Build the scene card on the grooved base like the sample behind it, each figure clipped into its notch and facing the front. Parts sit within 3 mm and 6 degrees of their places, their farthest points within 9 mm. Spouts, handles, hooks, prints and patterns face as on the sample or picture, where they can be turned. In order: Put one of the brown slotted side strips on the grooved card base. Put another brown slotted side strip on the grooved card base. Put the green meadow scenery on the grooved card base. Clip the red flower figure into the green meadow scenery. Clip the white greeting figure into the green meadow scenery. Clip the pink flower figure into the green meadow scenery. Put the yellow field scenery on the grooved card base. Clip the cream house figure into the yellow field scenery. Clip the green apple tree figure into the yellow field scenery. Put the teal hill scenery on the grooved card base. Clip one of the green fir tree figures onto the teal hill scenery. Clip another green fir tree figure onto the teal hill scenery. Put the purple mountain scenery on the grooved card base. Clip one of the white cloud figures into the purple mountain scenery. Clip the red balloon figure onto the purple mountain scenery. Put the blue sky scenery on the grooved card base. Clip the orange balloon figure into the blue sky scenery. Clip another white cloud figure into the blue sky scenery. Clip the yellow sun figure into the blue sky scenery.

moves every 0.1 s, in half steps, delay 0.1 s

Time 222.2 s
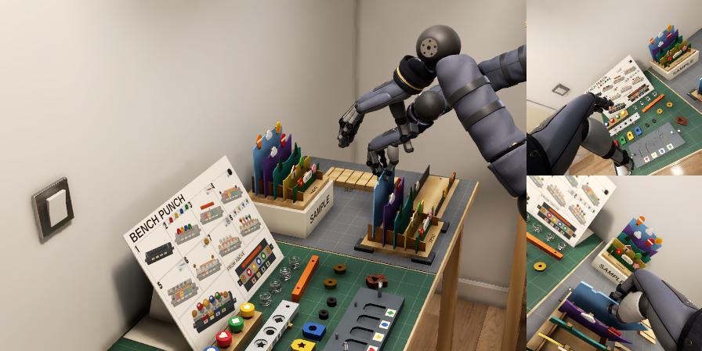C525 R569686638500600500408500540000t515538624i521551626m504552624r488550622l473550610e638646695 L550622543500600500589500455096t515512623i521394624m504394625r487393622l472396602e610628489

R500530500i500491496
R500528500e503504499
R500518500
hold
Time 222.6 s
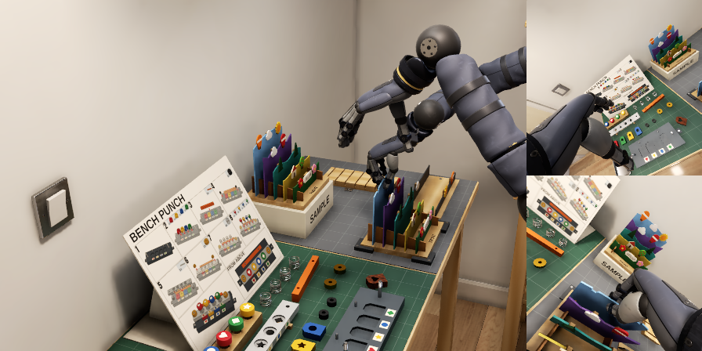C525 R569692638500600501408500540000t515538624i522551626m504551624r488550622l473550610e639648694 L550622543500600500589500455096t515512623i521394624m504394625r487393622l472396602e610628489

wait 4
R500502500t501512496i499496499m500499500r500498499
R500500500t499500500i500501500m500499500r500499500
Rt500499500i500501501m500501500r500502500l500502500
R500498500t500498500i500503501m500503500r500503500l500503500
R500490500t500497500i500504501m500505500r500505500l500505500
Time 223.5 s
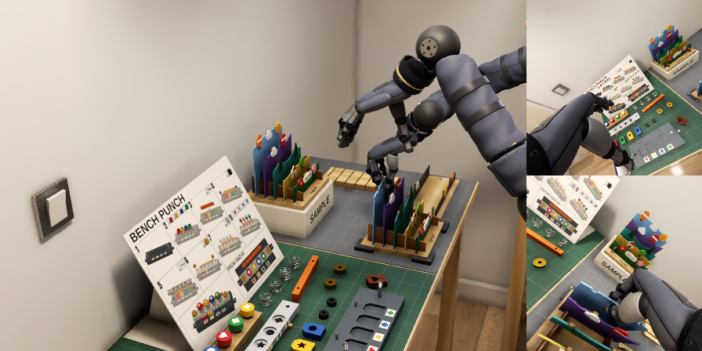C525 R569692638500600501408500540000t514536625i521551626m504552624r488550622l473550610e639647695 L550622543500600500589500455096t515512623i521394624m504394625r487393622l472396602e610629489

R500478500t500494499i500512501m500507500r500508500l500509500
R500466500t500496500i500509500m500505501r500508500
R501460498t500499500i500508500m500504501l500506499
R500466500m500502501l500504500
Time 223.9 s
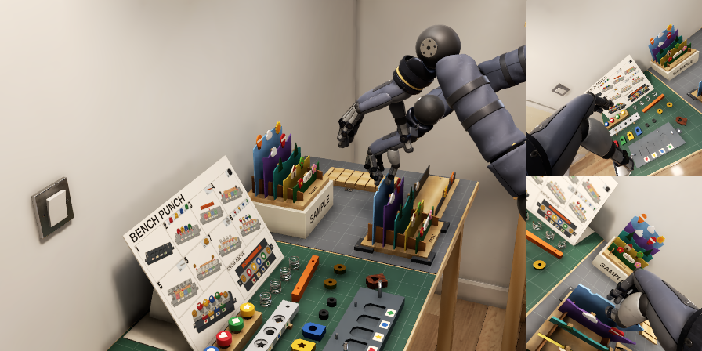C525 R569687638500600500408500540013t514531624i521560628m504559624r488559622l473559610e638646695 L550622543500600500589500455096t515512623i521394624m504394625r487393622l472396602e610628489

R500476500t501502500i500499498
R500486500l499502500
hold
hold
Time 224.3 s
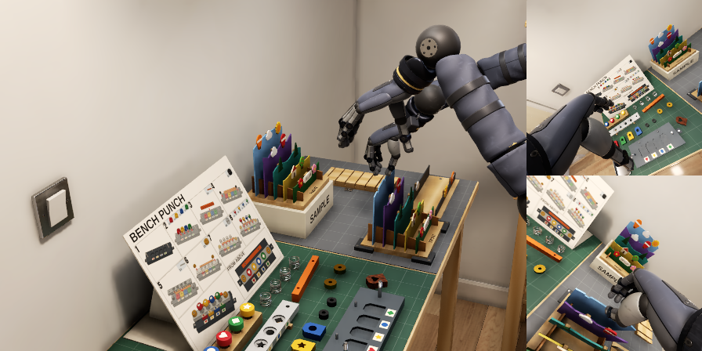C525 R569682638500600501408500540013t515533624i521561626m504561625r488561622l473563609e637644695 L550622543500600500589500455096t515512623i521394624m504394625r487393622l472396602e610628489

hold
Rt500498500i500503501
Rt499489502i499513503m500494496r500496497l501499500
Rt499474502i497529502m502482476r502482483l504488494
Rt500463499i496537498m502485461r502478465l507477478
